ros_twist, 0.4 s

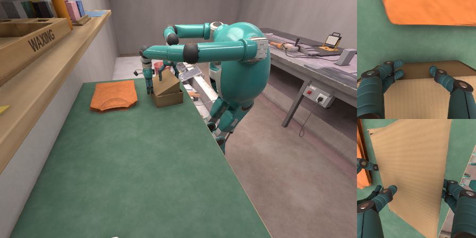R 446 -22 128, 16 3 -99, -98 -15 -16, 81, tips 0 -49 146, 12 49 146, -12 49 146. L 572 -1 74, 1 1 -100, 2 -100 -1, 52, tips 0 35 145, 12 -34 147, -12 -34 147. Base. Camera 620 976 585, -19 -76 -62, -97 23 1

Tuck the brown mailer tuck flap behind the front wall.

right_twist: {linear: {x: -0.019, y: -0.003, z: -0.034}, angular: {x: 0.00, y: 0.00, z: 0.00}}
right_gripper: {position: 0.066}
right_thumb: {thumb_x: 0.000, thumb_y: 0.000, thumb_z: 0.000}
right_index: {index_x: 0.000, index_y: -0.002, index_z: 0.000}
right_middle: {middle_x: 0.000, middle_y: -0.004, middle_z: -0.002}
left_twist: {linear: {x: 0.000, y: 0.000, z: 0.000}, angular: {x: 0.00, y: 0.00, z: 0.00}}
left_gripper: {position: 0.052}
left_thumb: {thumb_x: 0.000, thumb_y: 0.000, thumb_z: 0.000}
left_index: {index_x: 0.000, index_y: 0.000, index_z: 0.000}
left_middle: {middle_x: 0.000, middle_y: 0.000, middle_z: 0.000}
cmd_vel: {linear: {x: 0.000, y: 0.000}, angular: {z: 0.000}}
